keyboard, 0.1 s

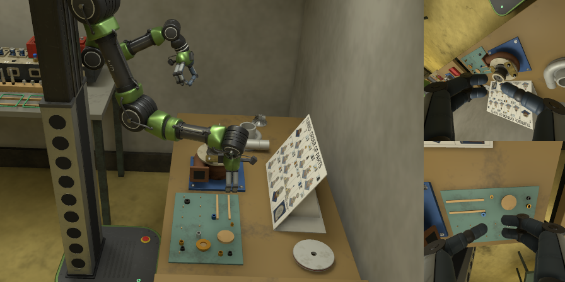R 105 1010 1314, 1 100 -7, 5 -7 -100, 21, tips 0 -19 129, 12 19 130, -12 18 130. L -66 861 1802, 12 81 -58, 61 40 69, 21, tips 0 19 129, 12 -18 131, -12 -19 130. Base. Camera 1184, 2 53 85, 100 -4 0

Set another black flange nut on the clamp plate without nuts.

R> a15 f12 s14 e4 x1
